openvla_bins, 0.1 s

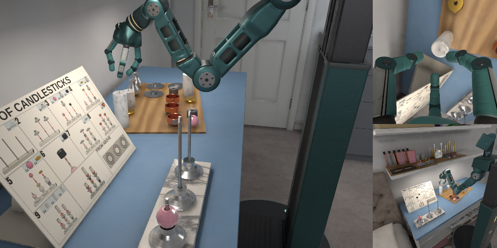R -220 -179 1047, -29 87 39, 89 40 -22, 46, tips 0 -31 152, 27 15 152, -27 16 153. Base. Camera 1285, 1 -89 -45

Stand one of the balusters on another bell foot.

127 120 145 128 135 132 79 128 128 128 128 128 128 128 128 128 128 128 128
